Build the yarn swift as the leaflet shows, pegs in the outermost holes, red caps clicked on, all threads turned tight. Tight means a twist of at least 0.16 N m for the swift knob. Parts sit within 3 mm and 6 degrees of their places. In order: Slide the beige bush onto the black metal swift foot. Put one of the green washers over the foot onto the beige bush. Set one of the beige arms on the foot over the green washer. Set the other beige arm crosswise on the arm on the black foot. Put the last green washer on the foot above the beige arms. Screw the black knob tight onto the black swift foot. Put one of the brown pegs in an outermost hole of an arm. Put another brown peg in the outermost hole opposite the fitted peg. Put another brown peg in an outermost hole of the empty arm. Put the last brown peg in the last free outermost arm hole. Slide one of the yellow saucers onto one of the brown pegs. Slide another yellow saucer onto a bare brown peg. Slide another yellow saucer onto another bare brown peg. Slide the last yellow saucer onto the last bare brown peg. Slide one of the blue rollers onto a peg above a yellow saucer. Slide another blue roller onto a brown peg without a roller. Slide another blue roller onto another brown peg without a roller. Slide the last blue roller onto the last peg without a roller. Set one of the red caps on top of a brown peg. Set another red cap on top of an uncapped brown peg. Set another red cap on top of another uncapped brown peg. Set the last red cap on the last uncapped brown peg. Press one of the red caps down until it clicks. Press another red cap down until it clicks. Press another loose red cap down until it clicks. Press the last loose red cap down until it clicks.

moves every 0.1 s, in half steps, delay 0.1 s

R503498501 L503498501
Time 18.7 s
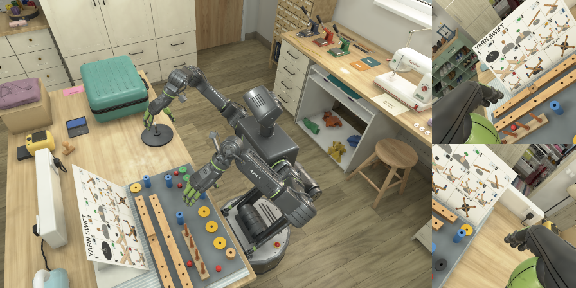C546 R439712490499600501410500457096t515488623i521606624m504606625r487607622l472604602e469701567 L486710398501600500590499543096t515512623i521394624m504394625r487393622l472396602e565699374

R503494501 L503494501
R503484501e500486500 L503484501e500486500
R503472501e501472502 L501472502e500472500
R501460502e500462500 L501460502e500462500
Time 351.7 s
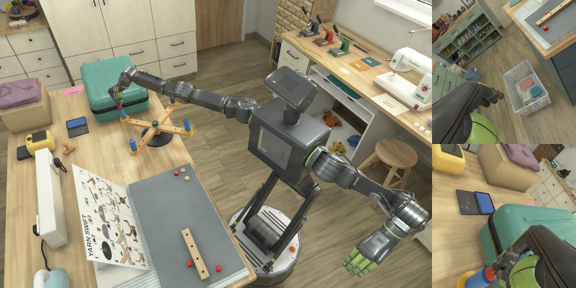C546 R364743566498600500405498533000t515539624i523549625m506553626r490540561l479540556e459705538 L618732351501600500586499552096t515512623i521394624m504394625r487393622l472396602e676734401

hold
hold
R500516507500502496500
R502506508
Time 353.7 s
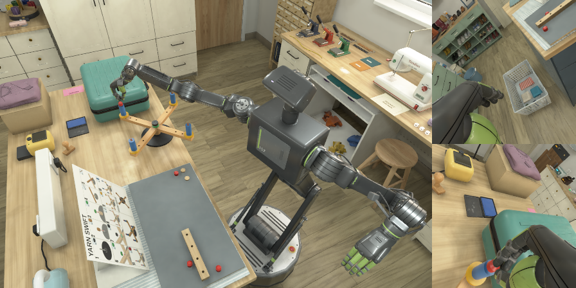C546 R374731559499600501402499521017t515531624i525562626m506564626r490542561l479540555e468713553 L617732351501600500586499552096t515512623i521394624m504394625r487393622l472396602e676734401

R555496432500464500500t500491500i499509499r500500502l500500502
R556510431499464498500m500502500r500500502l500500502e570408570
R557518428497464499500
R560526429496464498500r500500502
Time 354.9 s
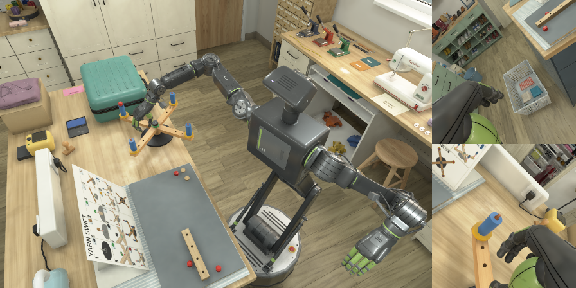C546 R411745516500600501416500445035t514522624i524571625m506572625r490540566l479539560e492688573 L617732351501600500586499552096t515512623i521394624m504394625r487393622l472396602e676734401

R556528431499464498500
R556528431499464498500
R556528431499462498500
R553526437499466498500
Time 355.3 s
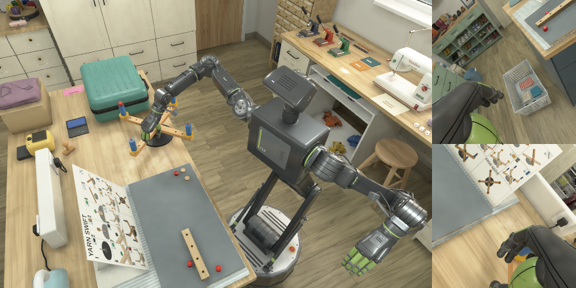C546 R426752499500600500438500421035t514522624i524571625m506572625r490540566l479539560e491691573 L617732351501600500586499552096t515512623i521394624m504394625r487393622l472396602e676734401

R529514464500480500500
R509504488
hold
hold
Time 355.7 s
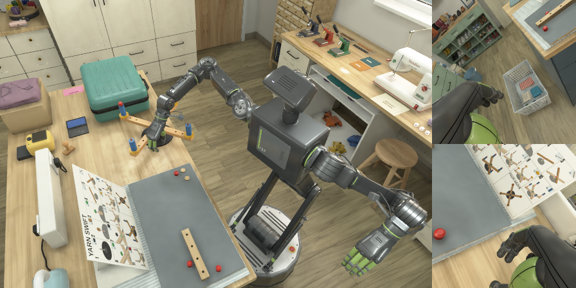C546 R430754495500600501446500416035t514522624i524571625m506572625r490540566l479539560e489692572 L617732351501600500586499552096t515512623i521394624m504394625r487393622l472396602e676734401

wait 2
R497500499
hold
R498500501
R498500501
hold
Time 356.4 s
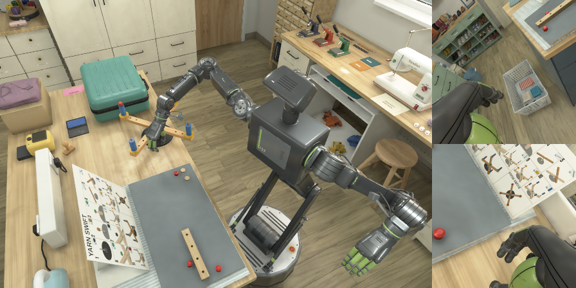C546 R430754495500600500445500416035t514522624i524571625m506572625r490540566l479539560e489692572 L617732351501600500586499552096t515512623i521394624m504394625r487393622l472396602e676734401

hold
Re498492497
Re498476492
Re497464488
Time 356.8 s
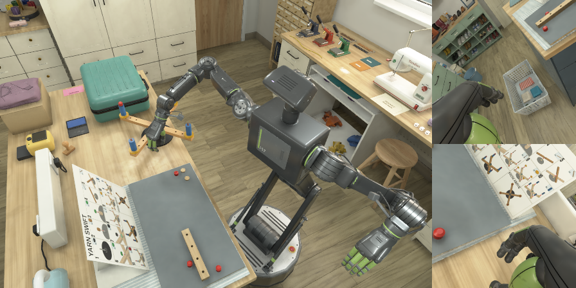C546 R429754495500600500445500416035t514522624i524571625m506572625r490540566l479539560e489692572 L617732351501600500586499552096t515512623i521394624m504394625r487393622l472396602e676734401

Re499458487
R501498497e500456484
Re496456479
Re498454478
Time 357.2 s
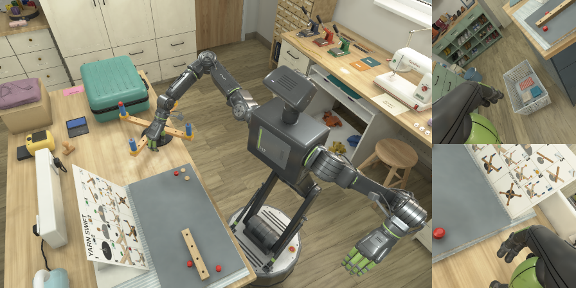C546 R430755495500600501445500416035t514522624i524571625m506572625r490540566l479539560e489681568 L617732351501600500586499552096t515512623i521394624m504394625r487393622l472396602e676734401

R498498497e497454476
Re496458474
Re498460473
Re498464473
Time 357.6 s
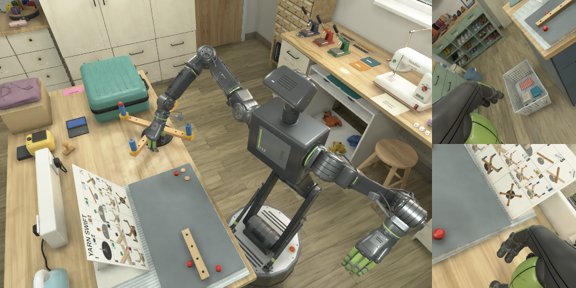C546 R429754495500600501445500417035t514522624i524571625m506572625r490540566l479539560e488671562 L617732351501600500586499552096t515512623i521394624m504394625r487393622l472396602e676734401

hold
Re500494496
hold
hold
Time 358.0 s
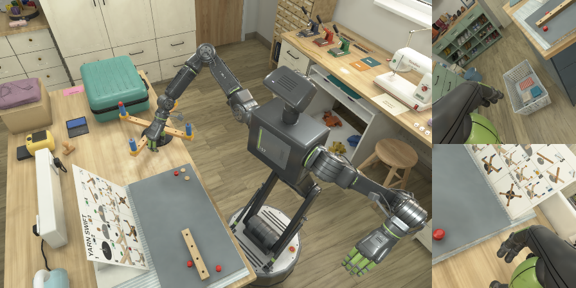C546 R429754495500600500445500417035t514522624i524571625m506572625r490540566l479539560e488668560 L617732351501600500586499552096t515512623i521394624m504394625r487393622l472396602e676734401

hold
R525512468499484498500
R552524438499468498500e477518493
R560530429500462500500e468518486
R559528432500462500500e466522483
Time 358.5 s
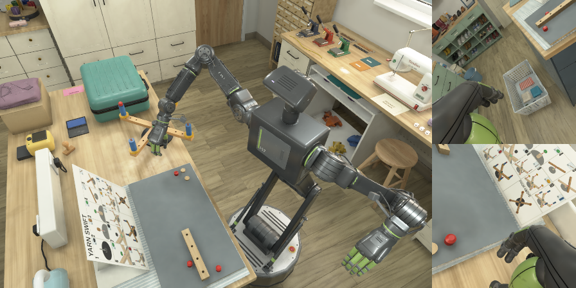C546 R437758487500600500458500409035t514522624i524571625m506572625r490540566l479539560e484671559 L617732351501600500586499552096t515512623i521394624m504394625r487393622l472396602e676734401

R554528435500464500500
R549530442499468498500
R537530457499476498500
R523528472498486501500
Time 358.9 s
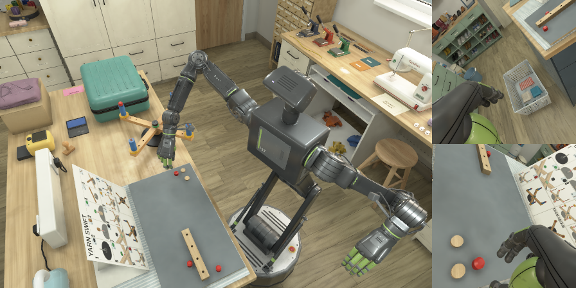C546 R448764473500600501483501401035t514522624i524571625m506572625r490540566l479539560e476677554 L617732351501600500586499552096t515512623i521394624m504394625r487393622l472396602e676734401

R511518487498494501500
hold
hold
hold
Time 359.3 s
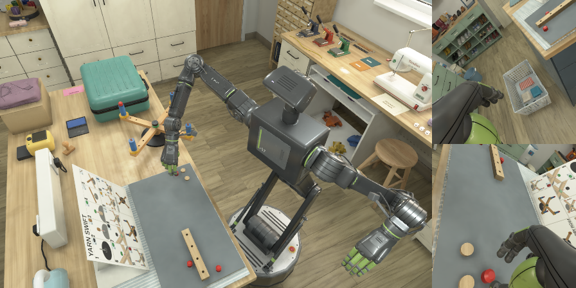C546 R450768471500600500487500401035t514522624i524571625m506572625r490540566l479539560e474678553 L617732351501600500586499552096t515512623i521394624m504394625r487393622l472396602e676734401

hold
R500510504
R501520509
R501528509
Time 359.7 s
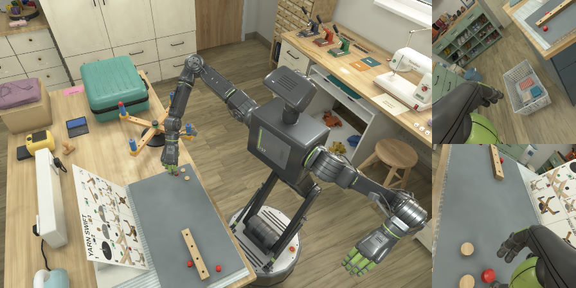C546 R450769472500600500487500401035t514522624i524571625m506572625r490540566l479539560e474679553 L617732351501600500586499552096t515512623i521394624m504394625r487393622l472396602e676734401

R499530503
R500526500
R500516500
R498508501
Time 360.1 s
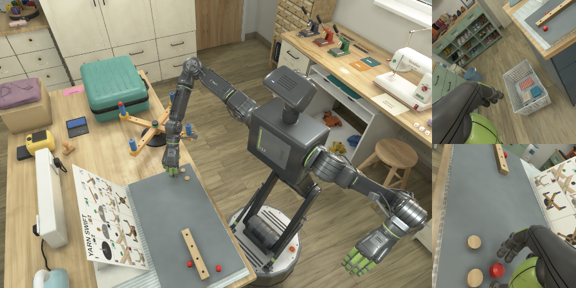C546 R451775472500600500487500401035t514522624i524571625m506572625r490540566l479539560e472682552 L617732351501600500586499552096t515512623i521394624m504394625r487393622l472396602e676734401

hold
hold
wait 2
Rt501506500i500494500m500494500
R500500500t501512500i500488500m500488500
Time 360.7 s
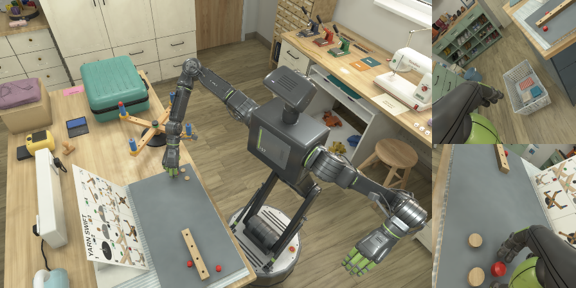C546 R450776472500600500487500401034t515522624i524571625m506571625r490540566l479539560e472682552 L617732351501600500586499552096t515512623i521394624m504394625r487393622l472396602e676734401

Rt500512500i500488500m500488500
Rt500501500i500499500m500499500
Rt500504498i499499499m500499499r500500499l500501499
R500498500t501509497i499497499m500497498r500500497l500500497
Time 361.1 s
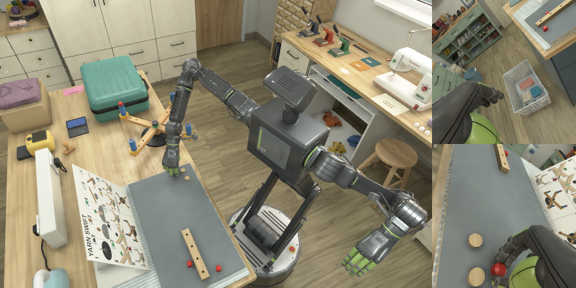C546 R450776472500600500487500401018t515530625i524563626m506563626r490540566l479539560e472682552 L617732351501600500586499552096t515512623i521394624m504394625r487393622l472396602e676734401

R498486501500502500500t501510497i499495498m500495498l501500497e504490500
R494472506t501509498i499494498m500495498r500500497l501500497e512484509
R484456519500506500500t501509498m500495498r500500497l501501497
R471446534500512500500
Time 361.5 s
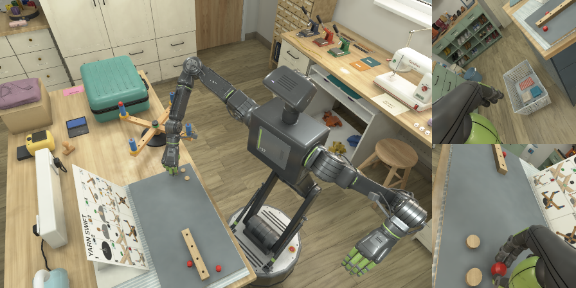C546 R450773473500600500486500401015t515532624i524562625m506562625r490540563l479539557e473680553 L617732351501600500586499552096t515512623i521394624m504394625r487393622l472396602e676734401

R458442551500520500500r500500497l500500498
R453442566502524499500l500500498e550470533
R458442574502526499500r500501497l500500498e557462529
R469442580500528500500e563458527
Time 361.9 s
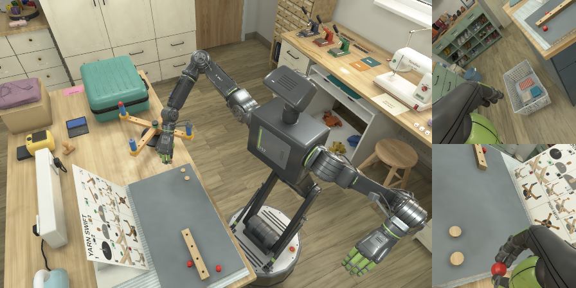C546 R442761483500600500473500404015t515532624i524562625m506562625r490540559l479540554e483676561 L617732351501600500586499552096t515512623i521394624m504394625r487393622l472396602e676734401

R489442582500530500500t501510497l500501498
R509442581503532501500
R531444575503530501500r500501499l500501499
R547442570500526500500e609468525
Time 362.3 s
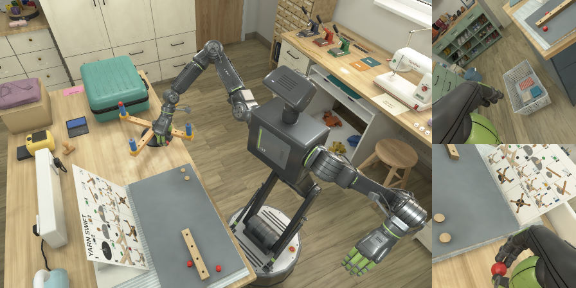C546 R440747503500600500449500414015t515532624i524562625m506562625r490541557l478541551e505663568 L617732351501600500586499552096t515512623i521394624m504394625r487393622l472396602e676734401

R559442563500524500500e618494533
R564446555502522499500r499501499l500501500e618512533
R562454549502520499500e612522526
R557464545502516499500e601530521
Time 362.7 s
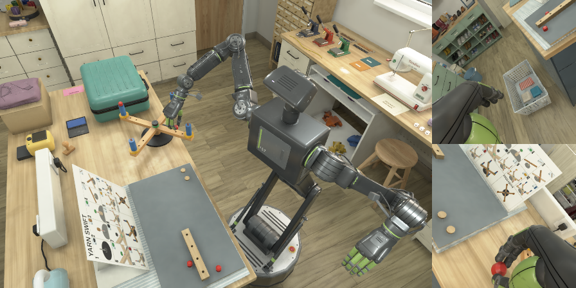C546 R453735517500600499435499424015t515532624i524562625m506562625r490542556l478542551e531665575 L617732351501600500586499552096t515512623i521394624m504394625r487393622l472396602e676734401

R546482533502512499500e575538520
R532498523502510499500e548550522
R513502511e524538516
hold
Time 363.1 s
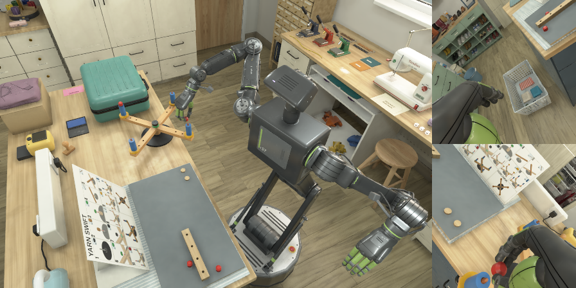C546 R463732523499600500429499430015t515532624i524562625m506562625r490543556l478542551e542672578 L617732351501600500586499552096t515512623i521394624m504394625r487393622l472396602e676734401

hold
R497500499
hold
R499502498
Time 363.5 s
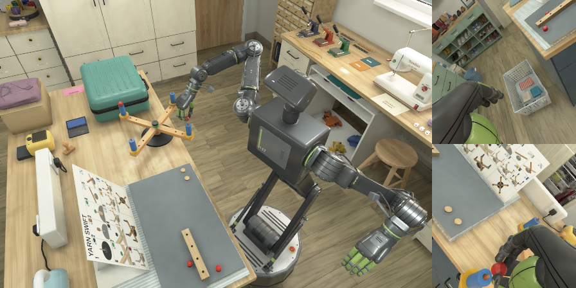C546 R463732524500600500428500430015t515532624i524562625m506562625r490543556l478542551e543674579 L617732351501600500586499552096t515512623i521394624m504394625r487393622l472396602e676734401

R501512502502500499500e500516507
R503522505e500530512
R500524504502500499500e500528512
R499520503e500520507
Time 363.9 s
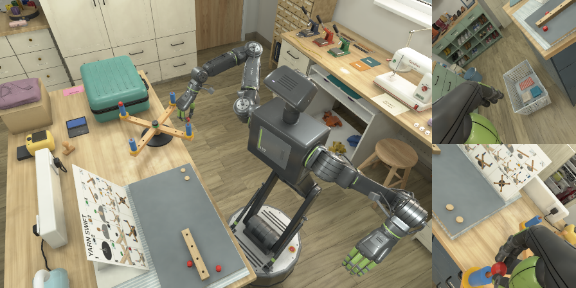C546 R464735524500600501428500430015t515532624i524562625m506562625r490543556l478542551e543677580 L617732351501600500586499552096t515512623i521394624m504394625r487393622l472396602e676734401

R498510501e500512504
hold
R499500498
hold
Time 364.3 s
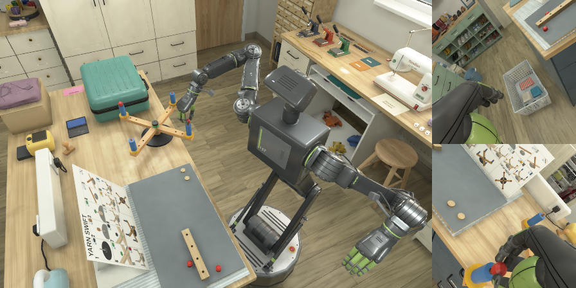C546 R464738525500600501428501430015t515532624i524562625m506562625r490543556l478542551e543680581 L617732351501600500586499552096t515512623i521394624m504394625r487393622l472396602e676734401

hold
hold
R496500498e499508503
R496502498e496514505
R496506498e497518507
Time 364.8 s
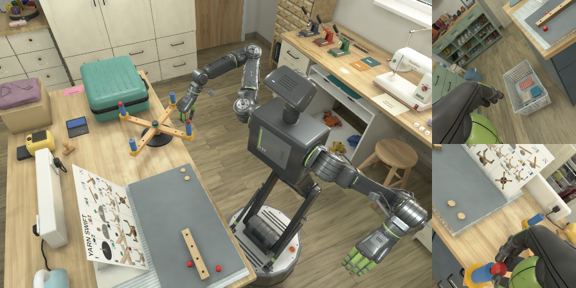C546 R464738525500600501428501430015t515532624i524562625m506562625r490543556l478542551e542681582 L617732351501600500586499552096t515512623i521394624m504394625r487393622l472396602e676734401

R497508499e497520507
R499510498e499520505
R497510499e499518505
R497510499e499520505
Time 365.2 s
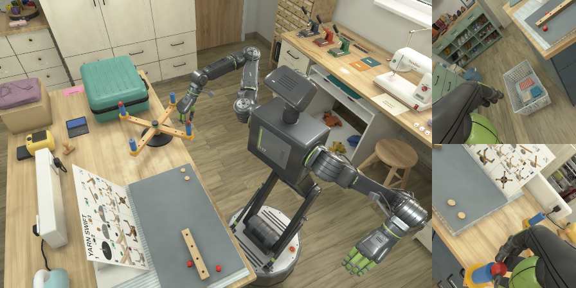C546 R464740525500600501428501430015t515532624i524562625m506562625r490543556l478542551e542685583 L617732351501600500586499552096t515512623i521394624m504394625r487393622l472396602e676734401

R497508499e499520505
Re499512503
hold
hold
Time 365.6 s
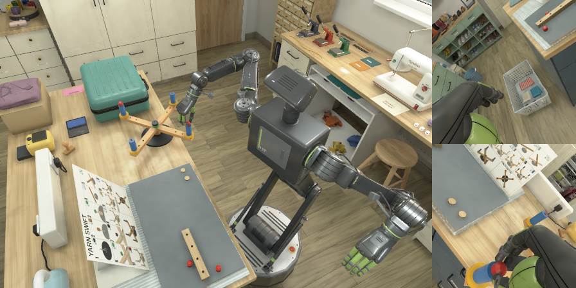C546 R464741525500600501428501430015t515532624i524562625m506562625r490543556l478542551e541688584 L617732351501600500586499552096t515512623i521394624m504394625r487393622l472396602e676734401

R499500498t500505499i500498500m500498499
Rt499500500i500499500m500499500
Rt500498500i500502500m500502500
R497498499t500496500i500504500m500504500
R496486498t500492500i500509500m500509500r500499502l500499501
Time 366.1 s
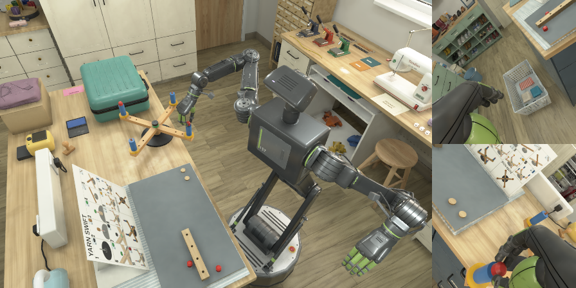C546 R464741525500600501428501430017t515530624i524563625m506563625r490543556l478542551e541688584 L617732351501600500586499552096t515512623i521394624m504394625r487393622l472396602e676734401

R495470491r501497503l501498505e493514504
R489454474500498500500r500498506l500499503e469520507
R480450451500494500500m500501500r500499504l501498504e442506505
R468468428500490500500l501498503
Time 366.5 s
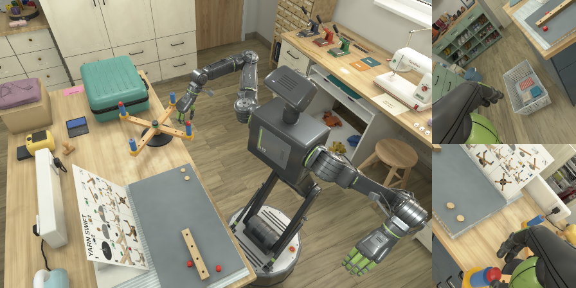C546 R462734521500600501429501429034t515523624i524571625m506572625r490540561l478540555e534690585 L617732351501600500586499552096t515512623i521394624m504394625r487393622l472396602e676734401

R460494407500488500500r500500502l501499503
R459512398500488500500r500500502
R461518397500488500500r500500502l500500502
R462520399500486500500r500500502
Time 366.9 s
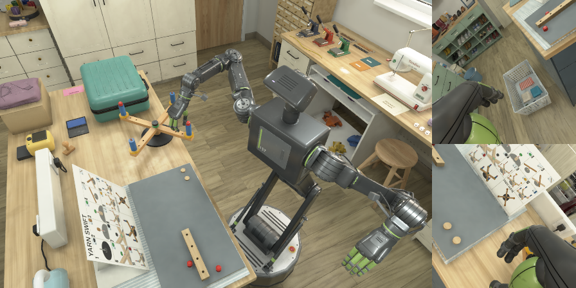C546 R455733501500600502436501423034t515522624i524571625m506571625r490540564l479539558e508688581 L617732351501600500586499552096t515512623i521394624m504394625r487393622l472396602e676734401

R465520400498486501500r500500502
R468520398498486501500
R470520397500488500500
R472520395500486500500
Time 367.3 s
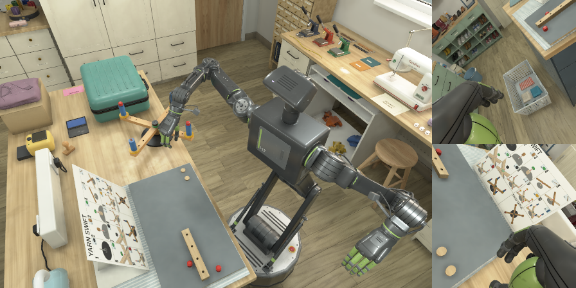C546 R448736482500600502443501418034t515522624i524571625m506571625r490540565l478538559e487696572 L617732351501600500586499552096t515512623i521394624m504394625r487393622l472396602e676734401

R476518402498486501500
R486512438498492501500
hold
R503498501
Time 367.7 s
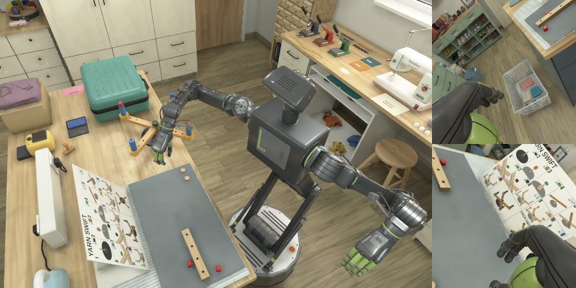C546 R443740462500600501451501413034t515522624i524572625m506571625r490540566l478538559e469714555 L617732351501600500586499552096t515512623i521394624m504394625r487393622l472396602e676734401

hold
hold
hold
hold
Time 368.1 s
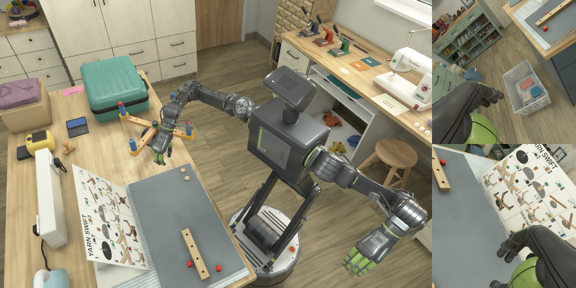C546 R444740463500600501451501413034t515522624i524572625m506571625r490540566l478538559e469714555 L617732351501600500586499552096t515512623i521394624m504394625r487393622l472396602e676734401

Re501484506
Re502476508
hold
Re500484504
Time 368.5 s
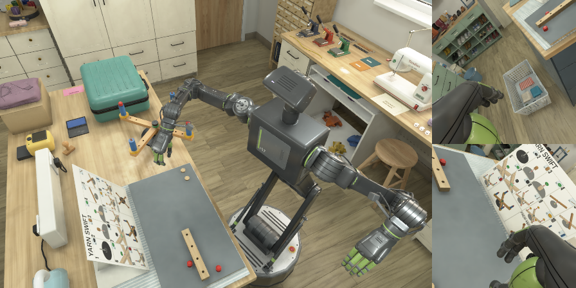C546 R444740462500600501451501413034t515522624i524572625m506571625r490540566l478538559e470711556 L617732351501600500586499552096t515512623i521394624m504394625r487393622l472396602e676734401

hold
Re503482505 Le500500500
hold
Re502486503 Le501500497
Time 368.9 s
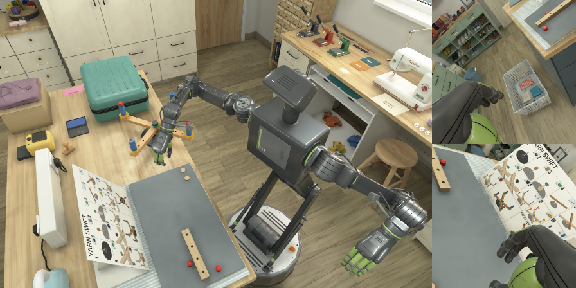C546 R443740462500600501451501413034t515522624i524572625m506571625r490540566l478538559e470707556 L617732351501600500586499552096t515512623i521394624m504394625r487393622l472396602e676734401

hold
Re502486503 Le501500502
R500500500499500498500
Re502486503 Le501500502
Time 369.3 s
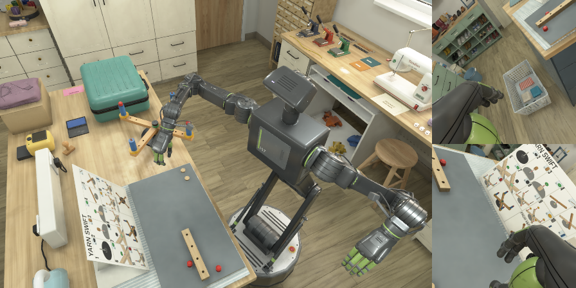C546 R444740462500600501451501413034t515522624i524572625m506571625r490540566l478538559e471705557 L617732351501600500586499552096t515512623i521394624m504394625r487393622l472396602e676734401

hold
Re501488502 Le500502500
R500502500
Re503486501
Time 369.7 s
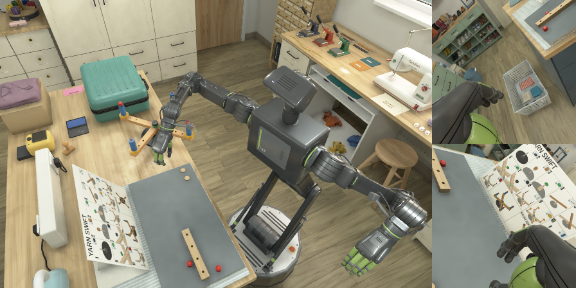C546 R444740463500600501451501413034t515522624i524572625m506571625r490540566l478538559e471703557 L617732351501600500586499552096t515512623i521394624m504394625r487393622l472396602e676734401

hold
R499498498e503482501 Le501498502
Re504484502
R500496500e503482498
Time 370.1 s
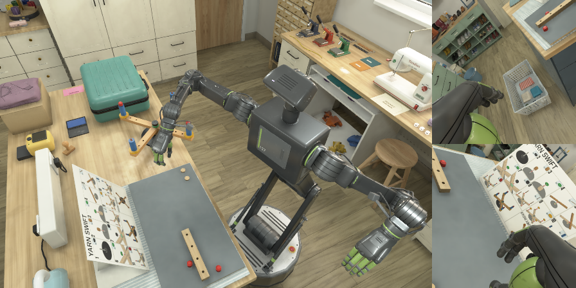C546 R444740462500600501451501413034t515522624i524572625m506571625r490540566l478538559e471700557 L617732351501600500586499552096t515512623i521394624m504394625r487393622l472396602e676733402

Re504482502
Re504482502
R499500498500498500500e502476496
Re504476500
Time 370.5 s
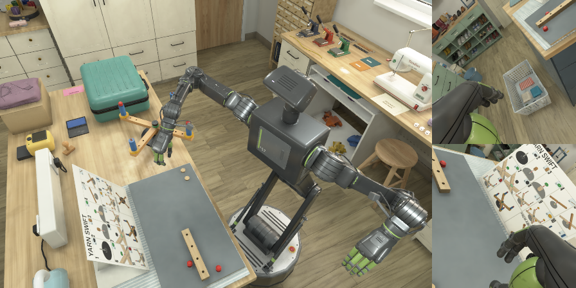C546 R444740463500600501450501413034t515522624i524572625m506571625r490540566l478538559e472695557 L617732351501600500586499552096t515512623i521394624m504394625r487393622l472396602e676733401

hold
hold
hold
hold
R492508456500494500500e478464460
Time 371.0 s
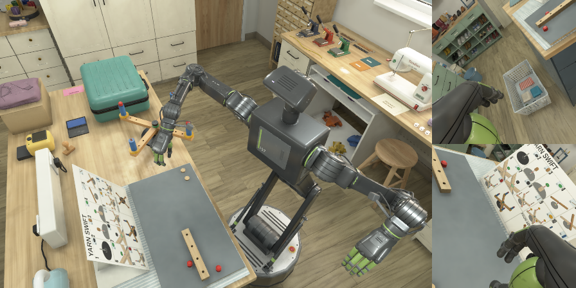C546 R443740463500600501451501413034t515522624i524572625m506571625r490540566l478538559e472693557 L617732351501600500586499552096t515512623i521394624m504394625r487393622l472396602e676733401

R487516412500488500500e456446416
R488522391500484500500e449462400
R494522389500484500500e452490401
R502520391498484501500e457506402
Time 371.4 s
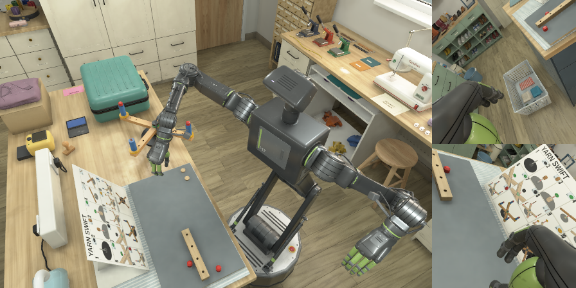C546 R442743447500600501458501409034t515522624i524572625m506571625r490540566l478538559e465685543 L617732351501600500586499552096t515512623i521394624m504394625r487393622l472396602e676733401

R509520394497484499500e466506401
R517518396497484499500e477496400
R524518397498482501500
R535518399498482501500
